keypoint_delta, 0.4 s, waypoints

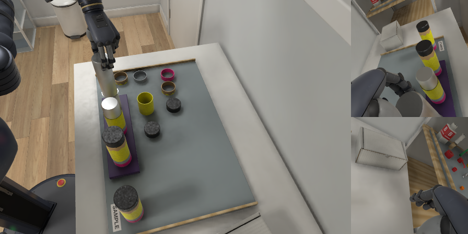R -158 519 -69, 0 100 0, 98 0 -22, 96, tips 15 -12 123, 21 106 124, 4 106 125, -13 107 122, -28 104 102. L -219 503 553, -14 99 -10, -61 0 79, 48, tips 15 -15 124, 24 -78 125, 6 -78 125, -10 -42 56, -22 -41 51. Base. Camera 772, 2 83 56, 100 -2 0

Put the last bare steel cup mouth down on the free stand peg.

R499500499 L501519501509500487492500511t501486498i499507499m500507499r500500500l501501501 B500500500
